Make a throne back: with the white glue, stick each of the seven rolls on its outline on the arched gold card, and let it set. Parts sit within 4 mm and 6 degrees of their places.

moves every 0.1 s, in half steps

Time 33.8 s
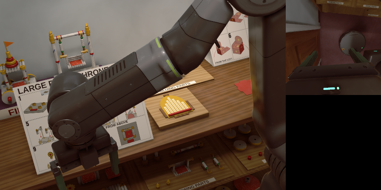C535 R461646378500600500587500550110e537535371

R503498501
B504499500
B513496500
B526491500
B539487501
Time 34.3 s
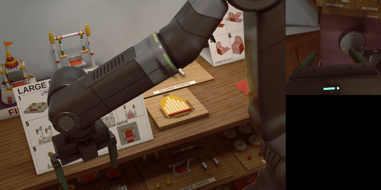C535 R460646386500600501587500550110e536535376

B549484501
B555482500
B558481500
B557481501
B553483501
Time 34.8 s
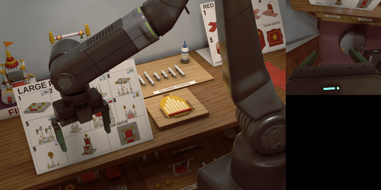C535 R453646417500600500587500550110e530535407

B546485500
R501500497 B537488500
B525491501
B512496501
hold
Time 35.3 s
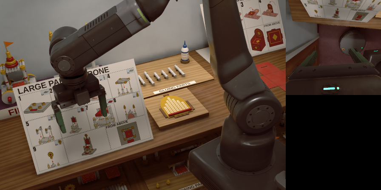C535 R450646432500600500587500550110e526535424

hold
hold
hold
hold
hold
hold
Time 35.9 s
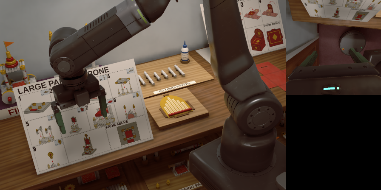C535 R450646432500600500587500550110e526535424

R503500501
R503508501e500510500
R503522501e500524500
R502536499e500536500
R500546500e496542499
R501552502e493544498
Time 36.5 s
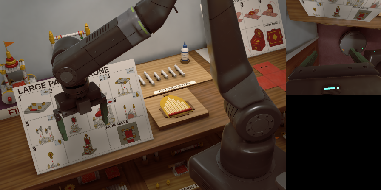C535 R450654432500600500587500550110e525542424

R503546501e497542499
R503538501e502540499
R502536499e502540499
R502538499e500540500
R503538501e500540500
